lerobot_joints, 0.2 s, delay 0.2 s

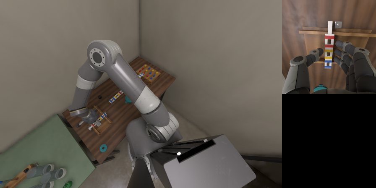R joints -24 49 40 113 -65 44 60, 335 411 60, 2 1 -100, 89 46 2, 36, tips 0 -31 176, 30 29 178, 0 29 178, -30 28 178. Torso joints 756. Base. Camera 3 133 868, 47 -18 -86, -36 -93 0
{"j1.pos": -23.5, "j2.pos": 48.9, "j3.pos": 40.0, "j4.pos": 113.4, "j5.pos": -65.4, "j6.pos": 43.7, "j7.pos": 60.4, "grip.pos": 24, "thumb_x.pos": 0.0, "thumb_y.pos": -30.6, "thumb_z.pos": 175.7, "index_x.pos": 30.3, "index_y.pos": 28.6, "index_z.pos": 178.3, "middle_x.pos": 0.0, "middle_y.pos": 28.8, "middle_z.pos": 178.5, "ring_x.pos": -30.3, "ring_y.pos": 28.3, "ring_z.pos": 178.3, "t1.pos": 755.8, "forward.pos": 0.0, "left.pos": 0.0, "turn_left.pos": 0.0}

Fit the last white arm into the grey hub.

{"j1.pos": -24.6, "j2.pos": 50.3, "j3.pos": 38.6, "j4.pos": 113.0, "j5.pos": -66.5, "j6.pos": 42.1, "j7.pos": 62.0, "grip.pos": 24, "thumb_x.pos": 0.0, "thumb_y.pos": -30.7, "thumb_z.pos": 175.6, "index_x.pos": 30.3, "index_y.pos": 27.9, "index_z.pos": 178.3, "middle_x.pos": 0.0, "middle_y.pos": 28.1, "middle_z.pos": 178.4, "ring_x.pos": -30.3, "ring_y.pos": 28.5, "ring_z.pos": 178.2, "t1.pos": 755.8, "forward.pos": 0.3, "left.pos": 0.0, "turn_left.pos": 0.0}
